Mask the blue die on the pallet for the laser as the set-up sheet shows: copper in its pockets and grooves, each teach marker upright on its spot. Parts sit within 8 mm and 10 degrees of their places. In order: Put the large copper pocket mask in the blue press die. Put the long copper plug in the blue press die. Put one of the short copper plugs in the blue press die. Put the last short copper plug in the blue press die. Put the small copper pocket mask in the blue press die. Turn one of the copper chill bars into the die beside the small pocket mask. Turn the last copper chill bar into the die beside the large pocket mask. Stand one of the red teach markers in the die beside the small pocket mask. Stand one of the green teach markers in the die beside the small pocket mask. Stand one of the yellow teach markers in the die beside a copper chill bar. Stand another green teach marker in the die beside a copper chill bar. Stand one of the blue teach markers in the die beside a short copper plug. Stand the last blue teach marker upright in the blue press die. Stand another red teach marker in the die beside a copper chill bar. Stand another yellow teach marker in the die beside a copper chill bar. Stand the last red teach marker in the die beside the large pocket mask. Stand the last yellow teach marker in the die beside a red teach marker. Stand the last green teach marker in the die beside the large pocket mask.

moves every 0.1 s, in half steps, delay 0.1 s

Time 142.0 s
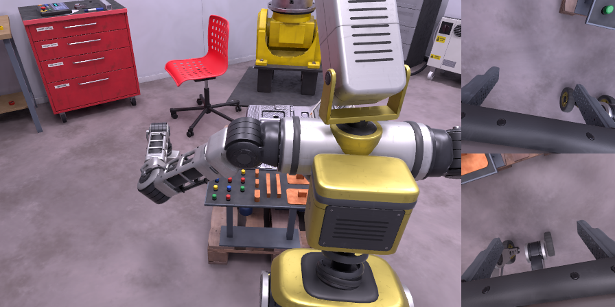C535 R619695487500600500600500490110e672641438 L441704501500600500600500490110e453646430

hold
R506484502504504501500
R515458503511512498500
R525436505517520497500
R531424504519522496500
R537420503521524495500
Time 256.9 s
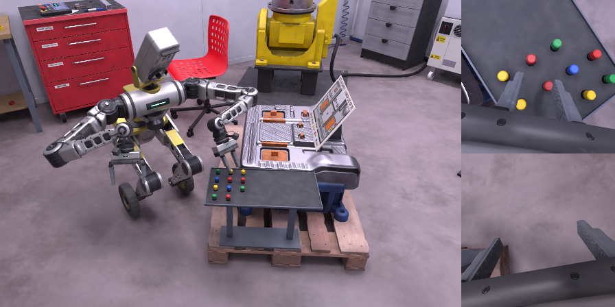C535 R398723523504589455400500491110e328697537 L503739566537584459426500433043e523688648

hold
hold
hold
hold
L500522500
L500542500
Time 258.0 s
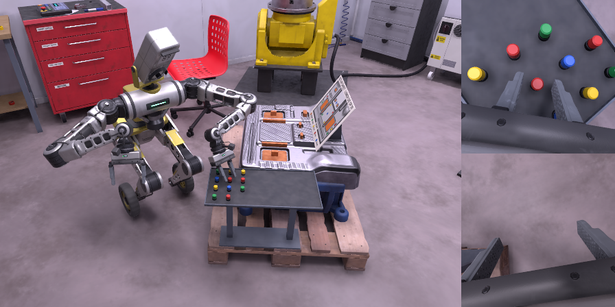C535 R398723523504589455400500491110e328697537 L500750563536583457423500436043e522694645

hold
hold
L500498500500500500460
L500500500500500500460
L500500500500500500468
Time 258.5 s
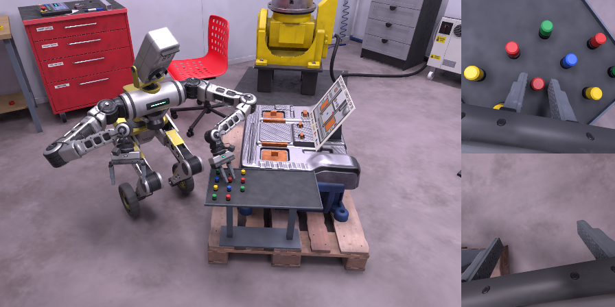C535 R398723523504589455400500491110e328697537 L500751563536583457423500436019e522694644

hold
L500498500
L500484500
L500468500
L500456500
L500452500
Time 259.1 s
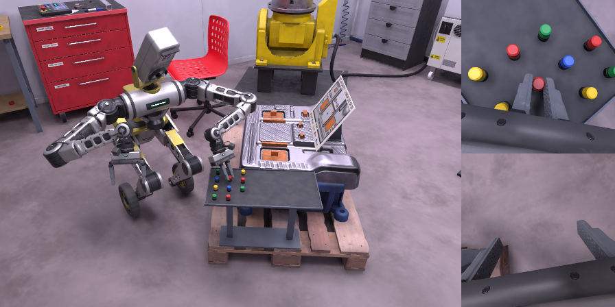C535 R398723523504589455400500491110e328697537 L500748563536583457423500436018e522693644

L500470500
hold
hold
hold
L500500500
L512496511500498500500
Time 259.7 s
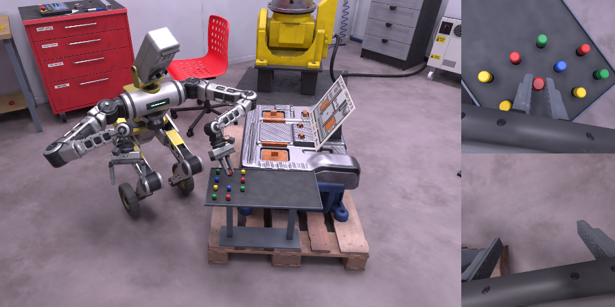C535 R398723523504589455400500491110e328697537 L500741563536583457423500436018e522690645

L531488529500492500500
L548486547500486500500e516482555
L560494561500484500500
L566498570500482500500
L571500578502480501500
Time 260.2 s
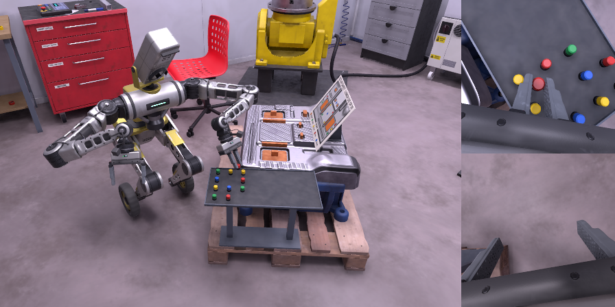C535 R398723523504589455400500491110e328697537 L512739574540583461431500428018e525688656

L573500581500480500500
L572500583500480500500
L569500584501480498500
L566500584501482498500e484484584
L565500586500482500500
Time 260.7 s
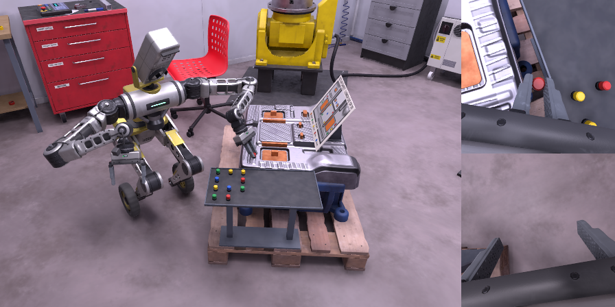C535 R398723523504589455400500491110e328697537 L531739597547583469445500416018e525687681

L564500587500480500500
L561502591502480501500
L560500592500482500500
L559500591500482500500
L556500592500482500500
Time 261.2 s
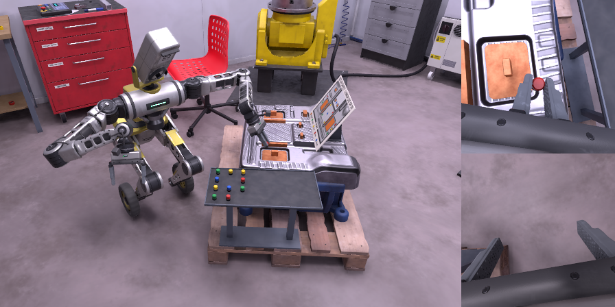C535 R398723523504589455400500491110e328697537 L549739622551583478461500408018e516684704

L554500595501482498500
L552500597501482498500
L548500596500484500500
L547500598500484500500e458498544
L546498599500482500500
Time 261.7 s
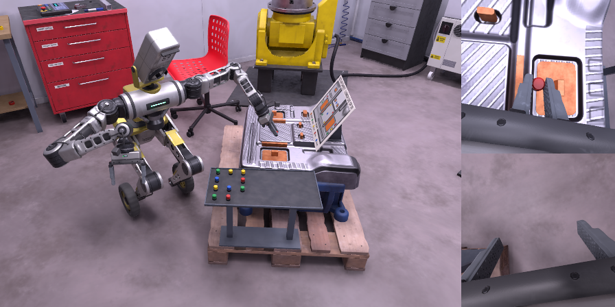C535 R398723523504589455400500491110e328697537 L563739649554583487477500403018e504681719

L543500600500482500500
L540500600501482498500
L537500601501482498500
L536500603500484500500
L535500601500484500500e473504518
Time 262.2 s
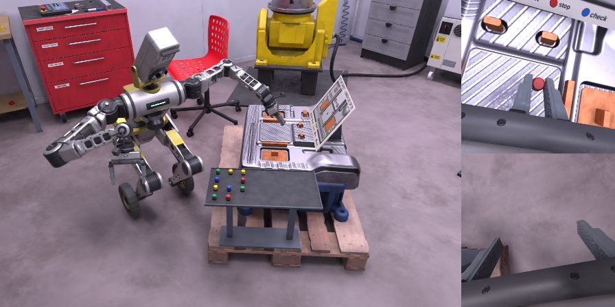C535 R398723523504589455400500491110e328697537 L574739677556583496493500400018e494680728

L532500602500482500500
L530498605500482500500
L527498606502484501500
L522500605503484499500
L521500604501482498500
